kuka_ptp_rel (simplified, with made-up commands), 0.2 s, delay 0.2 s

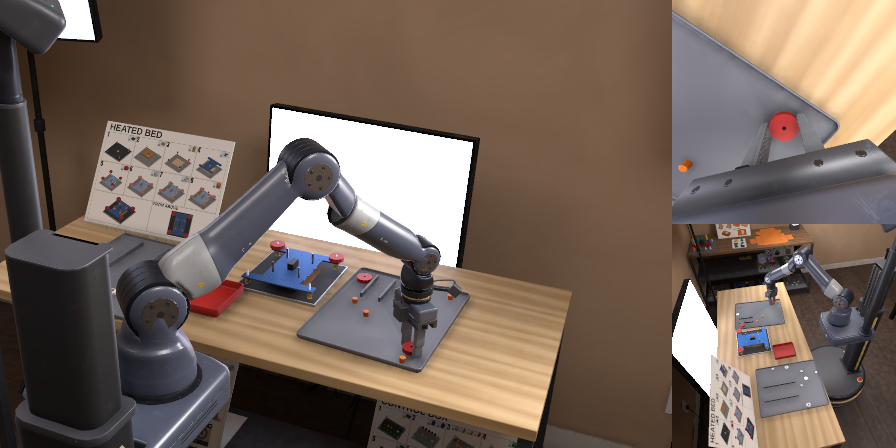R joints 43 59 66 0 54 0, 462 -381 20, 0 0 -100, -69 -72 0, 39. Torso joints 499. Base. Camera -966 -744 976, 85 33 -42, 37 -93 3

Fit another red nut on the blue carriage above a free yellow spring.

PTP_REL {A1 -0.02, A2 -0.68, A3 0.11, A4 0.00, A5 0.61, A6 0.02}
GRIP(28.0)
